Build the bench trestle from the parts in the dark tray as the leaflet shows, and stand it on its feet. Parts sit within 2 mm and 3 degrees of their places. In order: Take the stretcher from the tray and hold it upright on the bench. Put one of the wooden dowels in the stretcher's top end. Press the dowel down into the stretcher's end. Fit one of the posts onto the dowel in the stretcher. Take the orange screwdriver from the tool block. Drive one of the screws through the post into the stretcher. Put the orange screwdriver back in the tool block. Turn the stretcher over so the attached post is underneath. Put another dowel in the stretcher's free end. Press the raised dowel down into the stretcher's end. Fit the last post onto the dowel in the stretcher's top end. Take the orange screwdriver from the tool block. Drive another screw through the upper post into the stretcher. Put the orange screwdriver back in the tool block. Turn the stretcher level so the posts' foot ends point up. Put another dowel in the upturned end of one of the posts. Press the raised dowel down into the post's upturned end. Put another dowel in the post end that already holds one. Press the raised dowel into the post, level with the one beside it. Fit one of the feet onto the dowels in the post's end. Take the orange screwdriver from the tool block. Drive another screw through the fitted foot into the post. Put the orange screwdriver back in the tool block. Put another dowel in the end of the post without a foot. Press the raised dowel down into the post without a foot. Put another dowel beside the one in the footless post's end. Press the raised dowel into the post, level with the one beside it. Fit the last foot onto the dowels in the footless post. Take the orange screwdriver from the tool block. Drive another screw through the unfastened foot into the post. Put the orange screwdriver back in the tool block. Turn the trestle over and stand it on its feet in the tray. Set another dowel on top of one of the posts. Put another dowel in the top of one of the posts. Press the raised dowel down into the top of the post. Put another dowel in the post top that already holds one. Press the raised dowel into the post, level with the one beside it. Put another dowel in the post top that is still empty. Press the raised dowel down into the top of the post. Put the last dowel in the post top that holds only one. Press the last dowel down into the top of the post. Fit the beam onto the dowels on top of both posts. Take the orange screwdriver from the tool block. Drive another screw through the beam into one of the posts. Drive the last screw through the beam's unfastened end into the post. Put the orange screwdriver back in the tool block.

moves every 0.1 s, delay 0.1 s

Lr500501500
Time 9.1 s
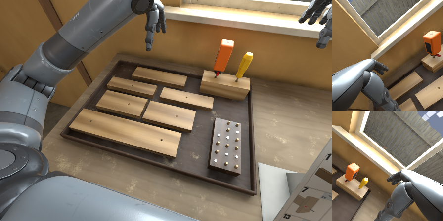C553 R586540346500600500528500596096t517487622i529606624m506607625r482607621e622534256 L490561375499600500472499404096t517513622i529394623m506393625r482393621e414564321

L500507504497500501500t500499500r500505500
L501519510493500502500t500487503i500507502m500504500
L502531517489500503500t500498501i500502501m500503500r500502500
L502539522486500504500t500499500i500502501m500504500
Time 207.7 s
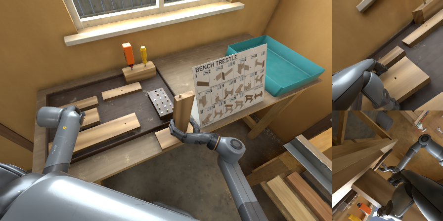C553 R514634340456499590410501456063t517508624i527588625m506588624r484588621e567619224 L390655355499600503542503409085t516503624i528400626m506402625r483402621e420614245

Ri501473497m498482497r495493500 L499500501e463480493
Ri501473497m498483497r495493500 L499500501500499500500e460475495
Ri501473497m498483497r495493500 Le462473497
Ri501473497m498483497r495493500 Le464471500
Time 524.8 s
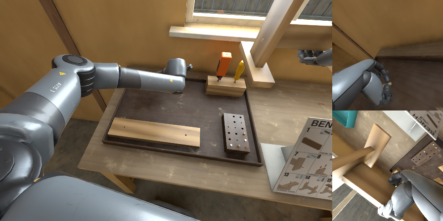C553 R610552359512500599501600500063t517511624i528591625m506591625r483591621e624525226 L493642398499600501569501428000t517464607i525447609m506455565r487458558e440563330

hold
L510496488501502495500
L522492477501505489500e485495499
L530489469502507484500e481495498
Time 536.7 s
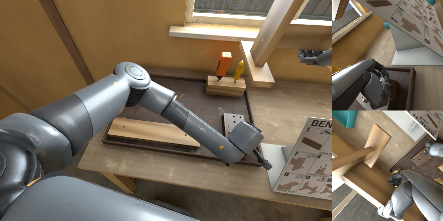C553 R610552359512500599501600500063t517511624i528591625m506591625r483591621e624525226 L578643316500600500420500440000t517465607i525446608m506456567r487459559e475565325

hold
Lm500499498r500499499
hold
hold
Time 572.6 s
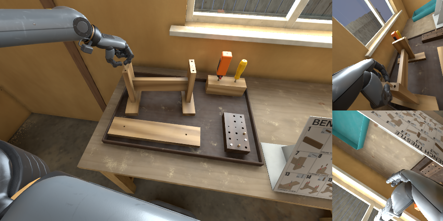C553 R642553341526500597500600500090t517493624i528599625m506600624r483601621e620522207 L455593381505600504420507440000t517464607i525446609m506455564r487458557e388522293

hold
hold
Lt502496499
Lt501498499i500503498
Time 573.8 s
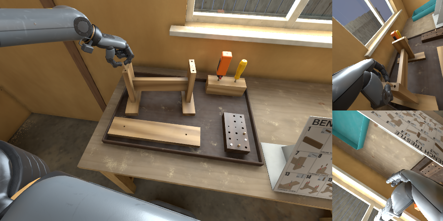C553 R642553341526500597500600500090t517493624i528599625m506600624r483601621e620522208 L456593381504600503420505440000t518465608i525446609m506456567r487459560e389522293

L503502499497500505500
L502504499e504497505
L499504500
L499503500
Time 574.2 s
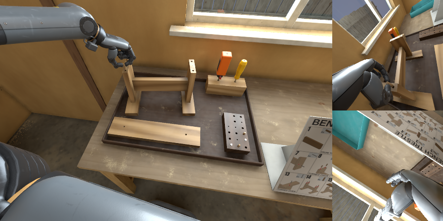C553 R641553341526500597500600500090t517493624i528599625m506600624r483601621e620522207 L456594380499600499420499440000t518465608i525446609m506456567r487459560e390521296

L499504499
L500504500
L500504500
L500504500
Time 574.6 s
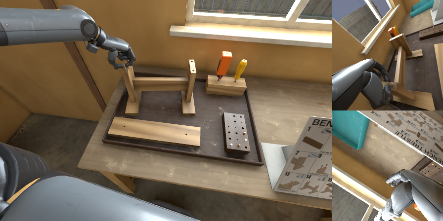C553 R642553341526500597500600500090t517493624i528599625m506600624r483601621e620522207 L456595380499600500420499440000t518465608i525446609m506456567r487459560e390521296

L500503500
L500503500t500497499i500503499m500500501
Lt500497498m500499500
Lt501496498i500504498m500500499r500499499
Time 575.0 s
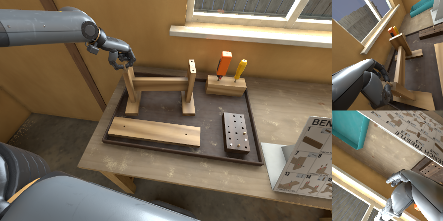C553 R642553341526500597500600500090t517493624i528599625m506600624r483601621e620522208 L456596381499600500420499440000t518465608i525446608m506456567r487459560e391521297

Lm500500498r500499498
Lt501495498i500505498m500500497
Lt501494498r500499498
hold
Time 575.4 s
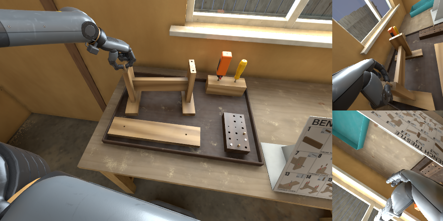C553 R642553341526500597500600500090t517493624i528599625m506600624r483601621e620522208 L456596381499600500420499440000t518465607i525446608m506456565r487458558e390521297

Lt501496498i500504498
Lt501499499i500501499r500500501
Lt500501500i500499500m500500501r500501501
Lt500501500
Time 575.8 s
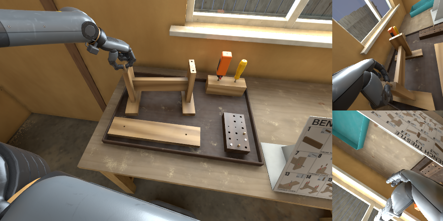C553 R642553341526500597500600500090t517493624i528599625m506600624r483601621e620522208 L456596381499600500420499440000t517465607i525446608m506455564r486457557e390521297

Lt500502500i500498500
Lt500503500i500497500
Lt500506500i501492500m500500501r500500501
Li501492500m500501505r500501505
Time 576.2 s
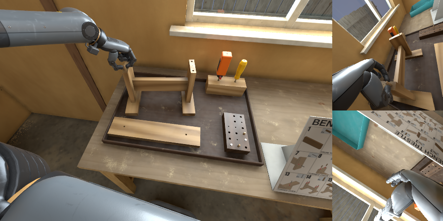C553 R642553341526500597500600500090t517493624i528599625m506600624r483601621e620522207 L456597380499600499420499440002t517468607i525443608m506455565r487458558e391522297

Lt500503500m500501507r500502506
Lt500500501m500500507r500501506
L500499500i500499501m500500505r500501504
L500492500
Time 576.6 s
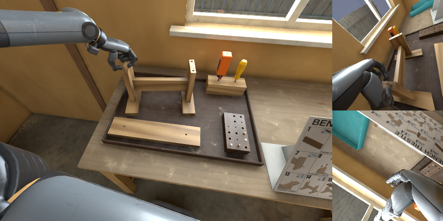C553 R642553341526500597500600500090t517493624i528599625m506600624r483601621e620522207 L456597380499600500420499440009t517472607i526436608m506456572r487460564e391522297

L499485500
L494487497m500500501r500500501
L489493495
L489498495
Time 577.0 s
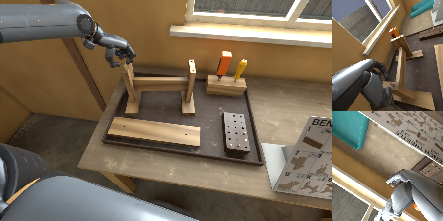C553 R641553341526500597500600500090t517493624i528599625m506600624r483601621e620522207 L455592380499600500420499440008t517471608i526435609m506457575r487460566e390521295

L492501496
L496503498
L499504500
L500507500
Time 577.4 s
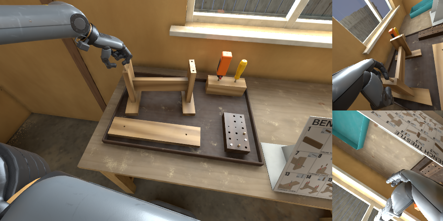C553 R642553341526500597500600500090t517493624i528599625m506600624r483601621e620522208 L452592379499600500420499440008t517471608i526436609m506456575r487460567e388521292

L499511500
L499513500
L498515499
L498518499
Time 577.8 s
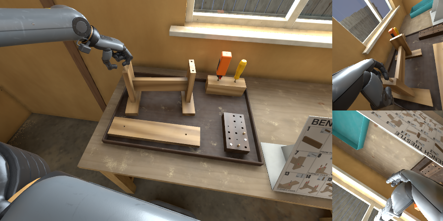C553 R641553341526500597500600500090t517493624i528599625m506600624r483601621e620522208 L452594379500600501420500440007t517471608i525437607m506456575r487460567e388522293

L498520499
L497521499i500497505
L496523498i500495507
Li500494508
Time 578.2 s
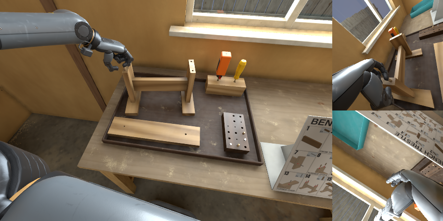C553 R641553341526500597500600500090t517493624i528599625m506600624r483601621e619522208 L453596380501600502420502440006t517471608i525440604m506456575r487460567e388522294

Li500492509
Li501491510
hold
L496520498i501490511
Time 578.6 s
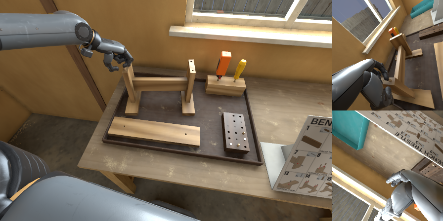C553 R641553341526500597500600500090t517493624i528599625m506600624r483601621e619522209 L453596380501600502420502440006t517471608i525439605m506456575r487460567e388522295

Li501489510
Li501488510
hold
hold
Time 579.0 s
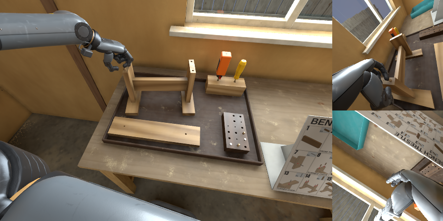C553 R641553341526500597500600500090t517493624i528599625m506600624r483601621e620522209 L453596380501600502420503440007t517471608i525439607m506456575r487460567e388522295

Li501487509
hold
L496519499i501486509
L496509499i501486509
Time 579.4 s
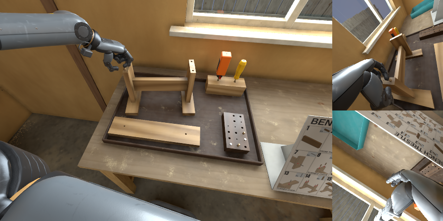C553 R641553341526500597500600500090t517493624i528599625m506600624r483601621e620522209 L453596380502600502420503440007t517471608i525438607m506456575r487460567e388522295

L497499499i501486509
L499491500
L500485501i501489504
L501480501i500499499
